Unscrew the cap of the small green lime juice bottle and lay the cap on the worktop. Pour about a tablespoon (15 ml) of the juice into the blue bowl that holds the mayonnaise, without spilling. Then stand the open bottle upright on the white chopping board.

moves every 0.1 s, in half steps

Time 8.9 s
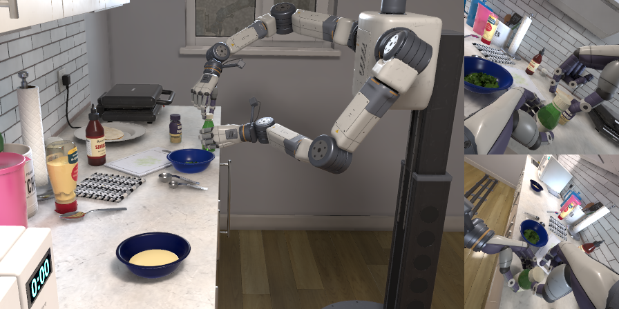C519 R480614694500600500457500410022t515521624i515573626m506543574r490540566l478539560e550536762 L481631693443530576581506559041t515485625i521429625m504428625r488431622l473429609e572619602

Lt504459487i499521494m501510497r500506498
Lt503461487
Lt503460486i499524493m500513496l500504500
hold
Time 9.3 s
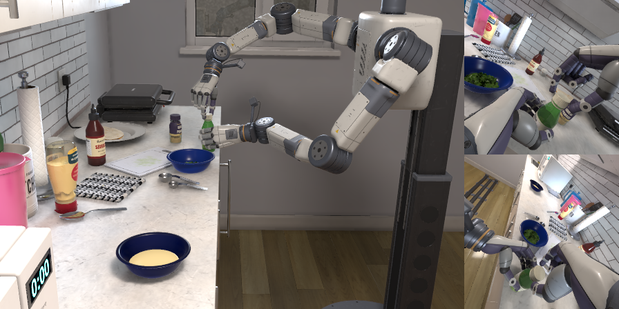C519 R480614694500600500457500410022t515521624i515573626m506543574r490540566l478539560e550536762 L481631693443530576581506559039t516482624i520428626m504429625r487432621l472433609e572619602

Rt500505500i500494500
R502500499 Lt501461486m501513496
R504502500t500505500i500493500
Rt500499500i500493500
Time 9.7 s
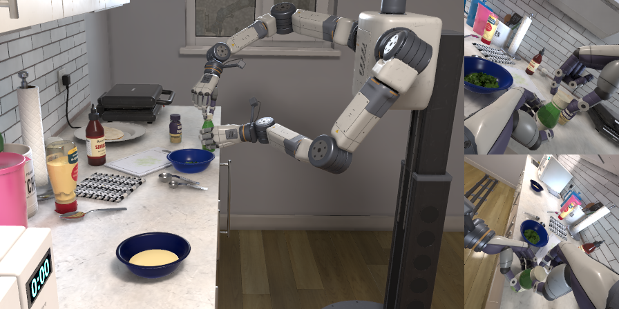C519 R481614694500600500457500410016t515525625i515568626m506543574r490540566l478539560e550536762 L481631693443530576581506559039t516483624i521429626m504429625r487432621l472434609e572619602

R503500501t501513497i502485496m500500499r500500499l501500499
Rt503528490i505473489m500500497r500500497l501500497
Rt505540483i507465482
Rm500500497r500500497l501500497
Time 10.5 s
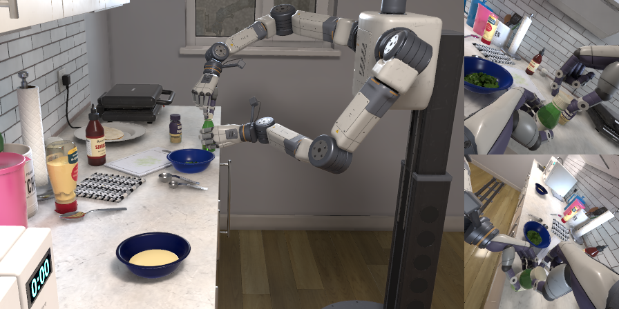C519 R481614694500600500465500406013t516527624i515565625m506544568r490540560l479539554e549537762 L481631693442530576581506559039t515483624i521429626m504429625r487432621l472434609e572619602

R500500500500476500500m500500497r500501497l500501498
R500500500500476500500t500522493i504479492m500500497l500501498
R502500499500474500500t500526491i505474490m500500497r500501498
R501500497500474500500t500529490i505471488m500501498r500501499l500501499
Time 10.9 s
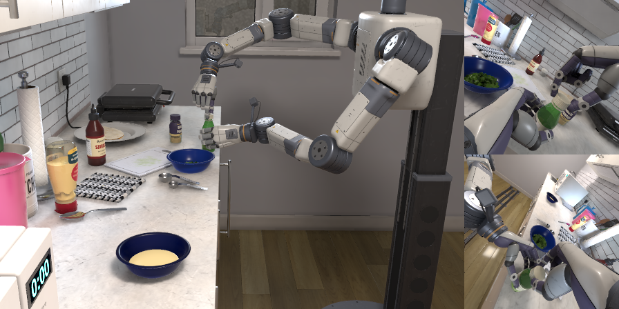C519 R481614694500600500482500402012t519527624i517566626m506544564r490541557l479540552e548541761 L481631693442530576581506559039t515483624i521429626m504430625r487432621l472434609e572619602

R501498497500474500500t499532487i505468485
R502500499500474500500t498535485i504464483m500501499r499501499l500501499
R502500499500474500500t497537484i504463481r499501499
R500498500500474500500l500501500 Lt501459486
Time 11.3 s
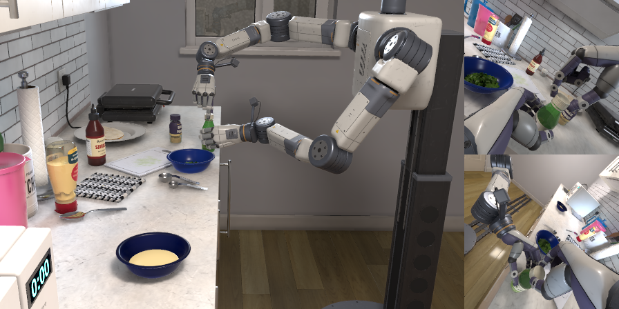C519 R481614694499600500500500400012t522528624i515565625m506545563r490542556l478541551e546543758 L481631693442530576580506559039t515483624i521430625m504430625r487433621l472434609e572619602

R500498500500474500500t496536484r500501499
R500498500500474500500
R502498499502474499500t492536484
R502498499501474497500
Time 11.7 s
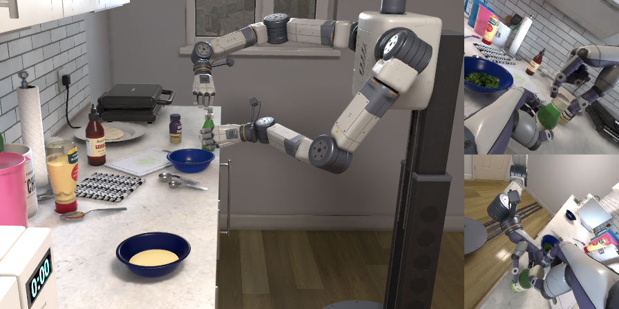C519 R481614694500600500517500402011t524529624i515565625m506545563r490543556l478542551e543545754 L481631693442530576580506559039t515484625i521430625m504430625r487433621l472434609e572619602

R502498499499472498500
R501498502500462500500t489535484i507462481
R503498501500452500500
R502498499500436500500
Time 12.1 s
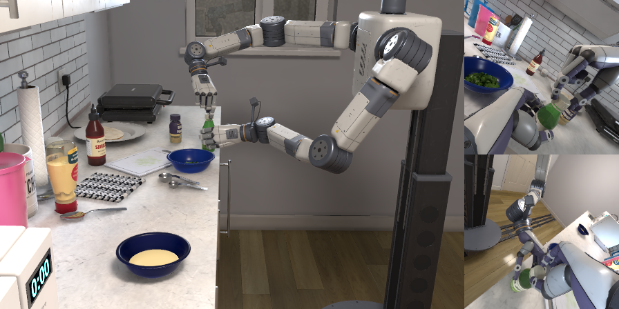C519 R481614695500600500544500410012t517528624i515566626m506545563r490543556l478542551e539547748 L481631693442530576580506560039t515483625i521430625m504430625r487433621l472434609e572619602

R500498500500420500500
R499500498503404501500
R499500498503394501500t507535485
R499498498503390501500
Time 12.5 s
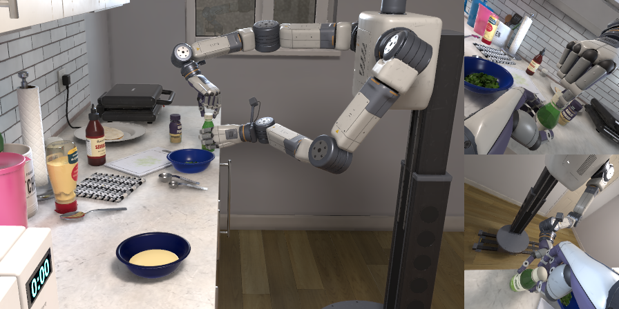C519 R482614695500600500591500459011t505529623i517565626m506545563r490543556l478542551e532550729 L481631693442530576581505559039t515483624i521429626m504430625r487433621l472434609e572619602

R497500499500388500500t513534486 Lt500459486r501504499
R497500499500388500500
R498500501503388501500e493472461
R498500501504388503500t510536485i505463481
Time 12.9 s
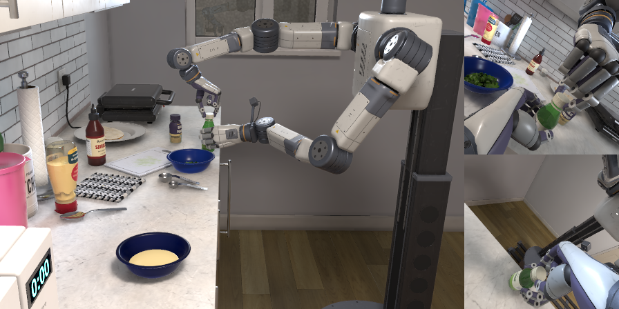C519 R481613695500600500593500537012t510528624i517565626m506545563r490543556l478542551e529548714 L481631693442530576581506559039t515483624i521430626m504430625r488433621l472434609e572619602

R498500501501388502500
R496500502501388502500
R496500502501388502500
R498500501500388500500
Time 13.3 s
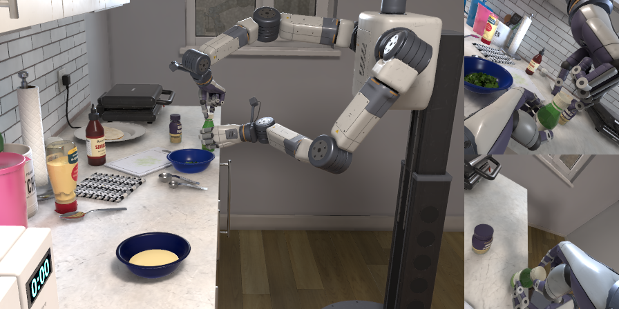C519 R481613695500600501538500593012t513527624i516565625m506545563r490543556l478542551e530538718 L481631693442530576581506559039t515483624i521430626m504429625r488433621l472434609e572619602

R499498498498390501500t507537484
R499498498498390501500e518450551
R498498501500390500500
R500498500500390500500 L500500500
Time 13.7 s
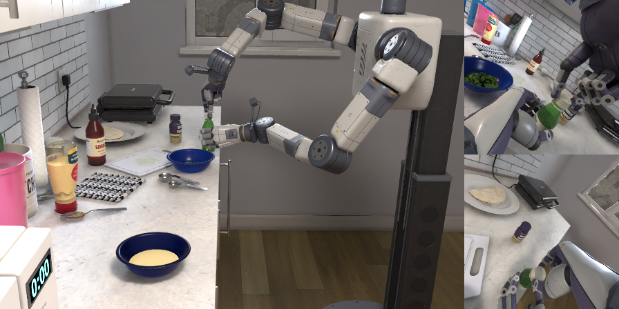C519 R481613695500600501460499591013t516527624i515565625m506545563r490543556l478542551e534529729 L481631693443530576581506559039t515483624i521430626m504430625r488433621l472434609e572619602

R500500500498388501500e533484584
R500498500498390501500e540502597
R500498500500390500500
R499498498500388500500e551520597
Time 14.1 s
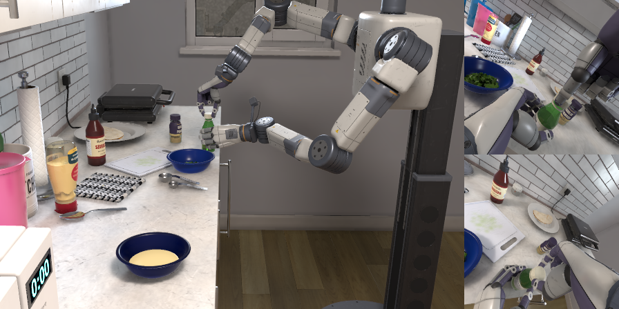C519 R481613694500600501406500535013t516527624i515565625m506545563r490543556l478542551e541527747 L481631693443530576581505559039t515483624i521430626m504430625r488433621l472434609e572619602

R499498498498392501500
R500498500498404501500e546524571
R500500500499418498500t503538483i507464482e536518551
R498500501499438498500
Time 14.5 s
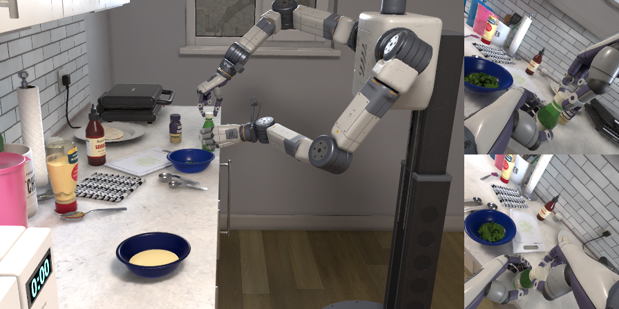C519 R481613694500600501404501470013t516527624i515565625m506545563r490543556l478542551e550531761 L481631693443530576581506559039t514483624i521430626m504429625r488433621l472434609e572619602

R496500500498458501500
R498496501498478501500
R500492500
R500492500 Lr500503500
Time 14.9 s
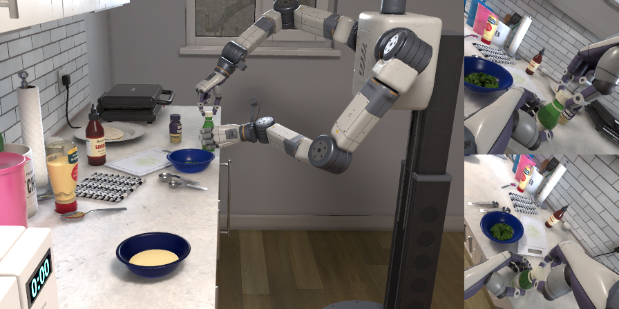C519 R481612694500600500410500457013t515527624i515565625m506545563r490543556l478542551e552531763 L481631693443530576581505559039t514483624i521430626m504429625r488433621l472434609e572619602

hold
hold
Lr501505499
R500498500t503534485i507466484
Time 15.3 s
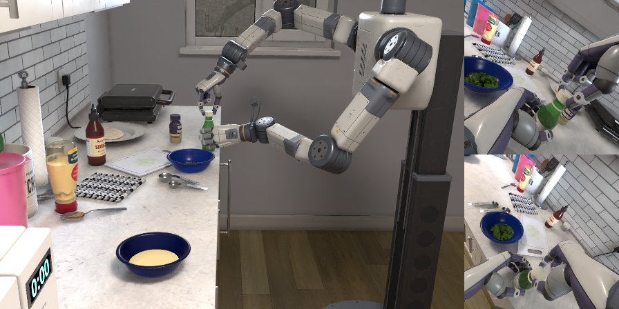C519 R481611694500600500409500457013t515527624i515565625m506545563r490543556l478542551e552531763 L481631693443530576581505559039t514483624i521430626m504429625r488433622l472434609e572619602

R500486500t502528490i505473489
R500474504t501523492i504477491
R497474529t501520494i504480493
R495484555t501518495i503482494
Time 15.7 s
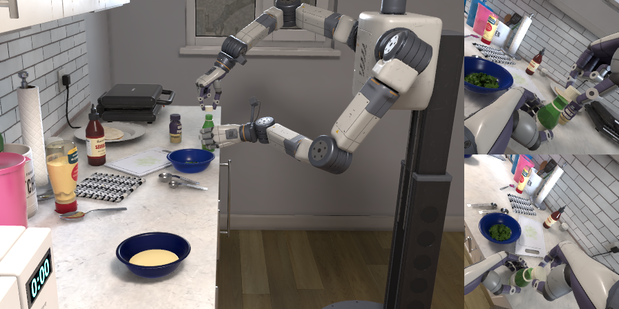C519 R481607698500600500409500458013t515527624i516565625m506545563r490543556l478542551e554530765 L481631693443530576581505559039t514483624i521430626m504429625r488433622l472434609e572619602

R492494583t501516496i503484495
R491500595t501515496i501485496e540506538
R491516598t501514496i502487496
R490536589t501514497e533532532
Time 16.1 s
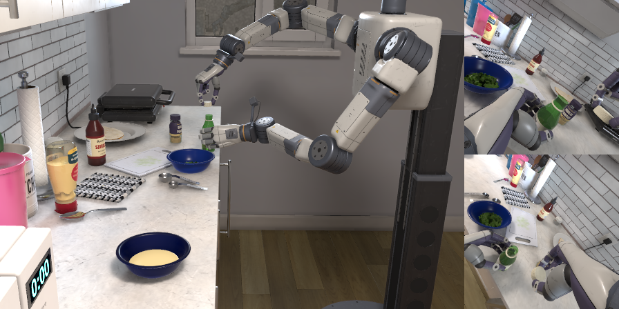C519 R479609717500600500409500458014t515526624i515566625m506545563r490543556l478542551e562531773 L481631693443530576581506559039t514483624i521430626m504429625r488433622l472434609e572619602

R493566565t501513497i502487496e516550521
R496586540i501488497
R498594522t501513497
R498590513
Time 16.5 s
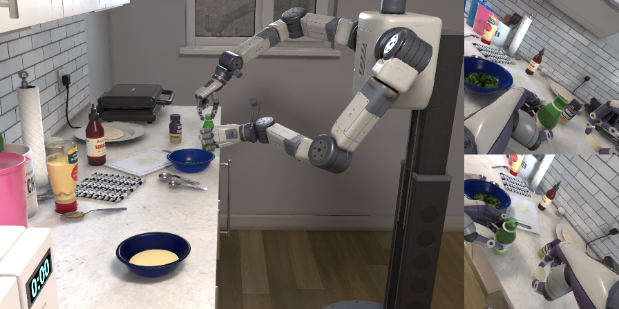C519 R478626725500600500409500457014t514526624i515566625m506545563r490543556l478542551e563541775 L481631693443530576581506559039t514483624i521430626m504429625r488433622l472434609e572619602

R499578507
R499570507
R500558504i502488497
R499546503
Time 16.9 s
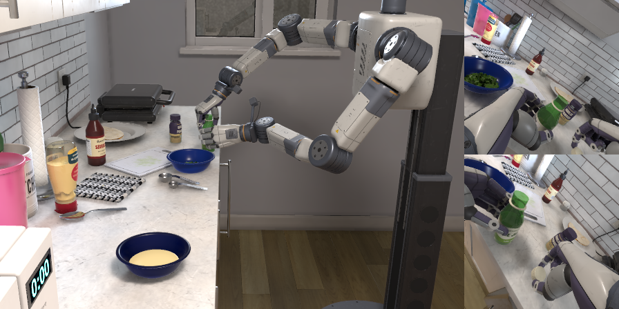C519 R478640726500600500410500457014t515526624i515566626m506545563r490543556l478542551e560548773 L481631693443530576581506559039t514483624i521430626m504429625r488433622l472434609e572619602

R500534500
R499524498
R500512500
hold
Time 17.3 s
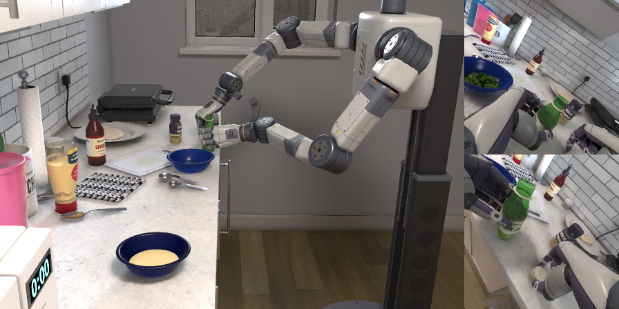C519 R478644726500600500409500458014t515526624i515566626m506545563r490543556l478542551e558550772 L481631693443530576581505559039t514483624i521430626m504429625r488433622l472434609e572619602

hold
R500500500t501506499i501494499 L500476500
Rt500501500i500499500 L500448496497500499500
Rt500498500i500502500 L499418480496498497500e477488478
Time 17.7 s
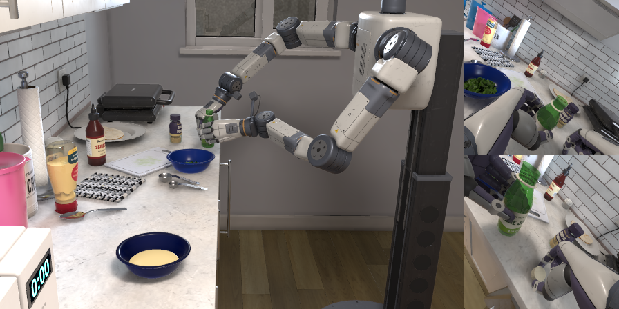C519 R478644726500600500409500458016t515525625i515567626m506545563r490543556l478542551e558550772 L481624692443531576581506559039t513483624i521430626m504429626r488432622l472434609e571619601

Rt500496500i500504500 L497412461495496496500e474488464
Rt500490500i500511500m500499503r500499502l500499501e496494497 L498428431496492497500t504459486m501513495r500505499e486494448
R500496500t500486500i500515500m500499507r500497503l500500503 L498454406500490500500e504502435
R499476498t501490500i500511500m500498507r500498506l500499503 L497476391500486500500e515504426
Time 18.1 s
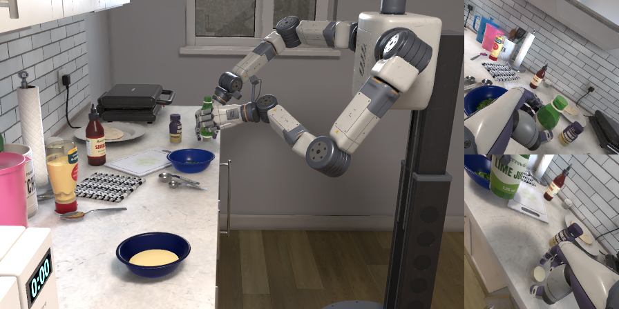C519 R478643726500600500409500457033t514514625i515580626m506544567r490541558l478541553e558549771 L481611677439533572577505564039t514483624i521430626m505429626r487432622l472434609e569617591

R502454499m500500506r500499504l501498506 L496488385500486500500e521504423
R503428501m500500505 L497494388500486500500e524502426
R506410503r500500502l500500503 L499498387500484500500e527500427
R515400508r500500502l500500502 L497498388501484502500e529498430
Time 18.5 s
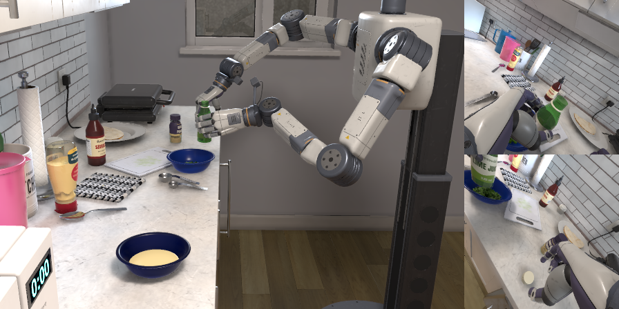C519 R479627726500600500409500458037t515511625i515583626m506543573r490540562l478540558e562543775 L480610653431534564570505572039t514483624i521430626m505429626r487432622l472434609e574618575

R524400512m500500501r500500502 L497500388501484502500e532496431
R531400515r500500502 L497500388500484500500e532490431
R535402515r500500502 L497500388500484500500e531486434
R536404517r500500502 L497500388500484500500e532484436
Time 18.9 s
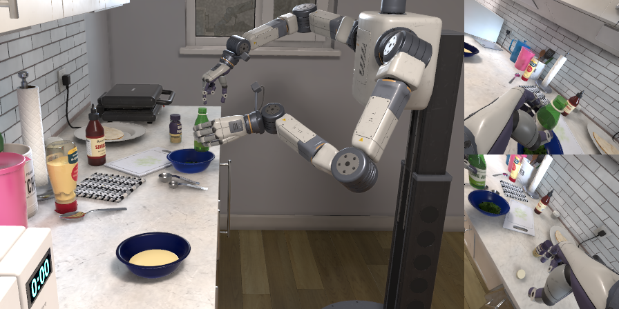C519 R485607730500600500409500458037t515511625i515583626m506543574r490540565l478539559e573537781 L479610629424533556561505579039t514483624i521430626m505429626r487432622l472434609e580616561

R536408517 L497500388500486500500e533482438
R533414514 L497500386500484500500e533478438
R530422514 L497500386500484500500e534476439
R523436513 L497500388500484500500e532474445
